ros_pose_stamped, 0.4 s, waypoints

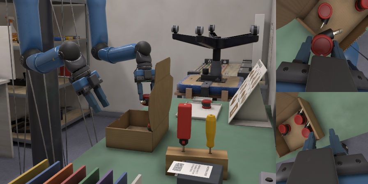R 494 -244 180, 42 23 -88, -1 -97 -26, 35. L 473 95 143, 27 -24 -93, -65 -76 1, 49. Base. Camera 1255 -1111 486, -56 80 -22, 82 57 0
right_pose: {position: {x: 0.4942, y: -0.2443, z: 0.1795}, orientation: {x: -0.968, y: 0.033, z: -0.215, w: 0.126}}
right_gripper: {position: 0.0350}
left_pose: {position: {x: 0.4733, y: 0.0950, z: 0.1432}, orientation: {x: 0.923, y: -0.339, z: 0.170, w: 0.068}}
left_gripper: {position: 0.0486}
base: {forward: 0.0000, left: 0.0000, turn_left: 0.000}

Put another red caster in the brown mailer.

right_pose: {position: {x: 0.4943, y: -0.2443, z: 0.1795}, orientation: {x: -0.968, y: 0.033, z: -0.215, w: 0.126}}
left_pose: {position: {x: 0.4701, y: 0.0343, z: 0.0832}, orientation: {x: 0.895, y: -0.401, z: 0.177, w: 0.077}}
left_gripper: {position: 0.0397}
base: {forward: -0.0001, left: 0.0000, turn_left: 0.000}
